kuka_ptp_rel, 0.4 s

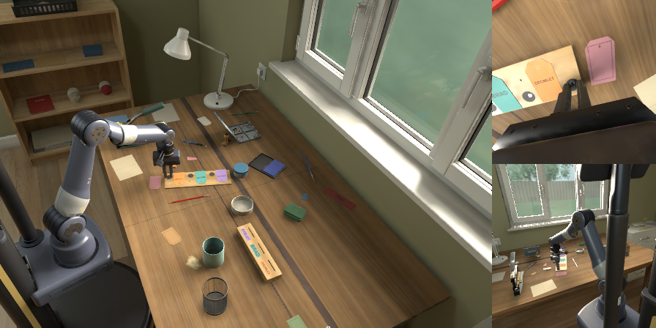R joints -11 34 83 0 64 -50, 516 88 771, -1 -1 -100, -87 49 0, 14. Torso joints 297. Base. Camera -12 -1048 1929, 49 57 -66, 79 -61 5

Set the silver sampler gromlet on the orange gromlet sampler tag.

PTP_REL {A1 0.02, A2 0.04, A3 -0.02, A4 -0.03, A5 0.06, A6 0.00}
GRIP(5.9)
